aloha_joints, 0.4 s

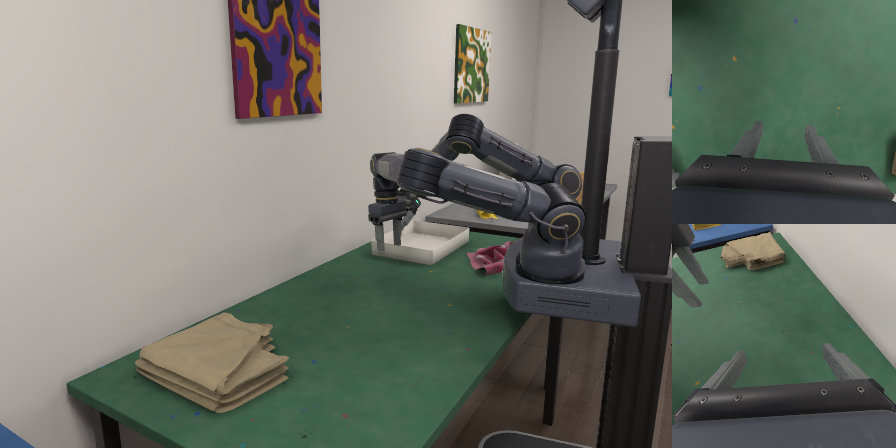R joints -39 74 -79 98 -74 -86 -126, 562 -106 997, 35 66 -67, 88 -47 0, 110. L joints 24 62 66 91 111 -89 -146, 487 115 999, -6 3 -100, 40 92 0, 60. Torso joints 587. Base. Camera 61 1482 1416, 38 -89 -24, -92 -39 -2
[0.423, 1.076, 1.159, 1.589, 1.936, -1.549, -2.546, 0.55, -0.688, 1.285, -1.383, 1.719, -1.295, -1.508, -2.204, 1.00, 0.587, 0.000, 0.000, 0.000]

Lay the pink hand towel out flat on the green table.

[0.424, 1.076, 1.159, 1.589, 1.936, -1.549, -2.547, 0.55, -0.689, 1.286, -1.384, 1.719, -1.295, -1.507, -2.203, 1.00, 0.587, -0.076, -0.092, -0.087]
